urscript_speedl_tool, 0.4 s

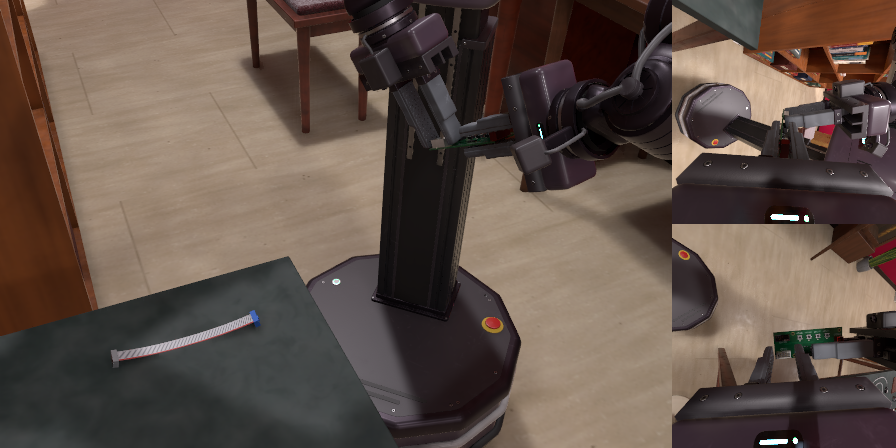R 116 402 658, 47 83 -29, 53 -53 -66, 30. L 148 386 620, -53 54 65, -28 -84 47, 11. Camera 584, 0 63 78, 100 -1 0

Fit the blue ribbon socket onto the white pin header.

speedl(in_tool([-0.003, -0.039, -0.053, 0.04, -0.03, 0.02]), a=5) # right
rq_move(186) # right
speedl(in_tool([0.000, 0.000, 0.000, 0.00, 0.00, 0.00]), a=5) # left
rq_move(255) # left
